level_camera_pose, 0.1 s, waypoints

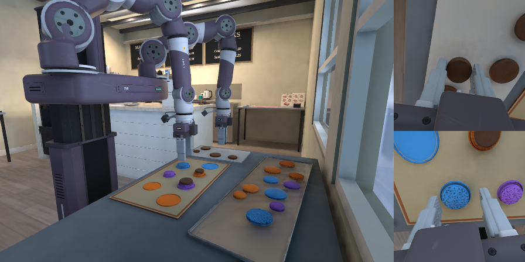R -45 228 742, 1 100 0, -34 0 -94, 55. L 120 227 954, 0 100 0, -36 0 -93, 35. Base. Camera 285, 0 18 98, 100 0 0
R489557436501600500466500406055 L530557489500600500464500407035 B500500500

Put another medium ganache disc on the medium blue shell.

R499556422501600500478500402047 L520555476500600500463500407034
